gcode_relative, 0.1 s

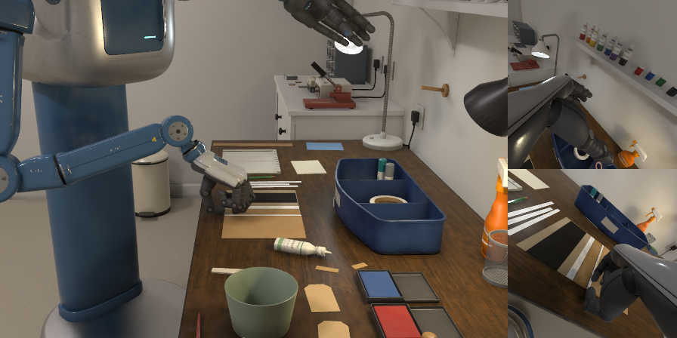R 391 114 4, 2 1 -100, 72 69 2, 5, tips 24 47 155, 25 86 156, 9 61 105, -14 57 94, -31 55 84. L 598 370 489, 79 17 -59, 26 -96 6, 136, tips 21 15 175, 30 -148 177, 6 -149 178, -18 -150 173, -40 -147 146. Camera 1355 -804 595, -65 69 -33, 73 69 0

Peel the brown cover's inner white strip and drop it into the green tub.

T1 G91 G1 X0.2 Y0.2 Z-1.1 A0.0 B0.0 C0.0 S4.8
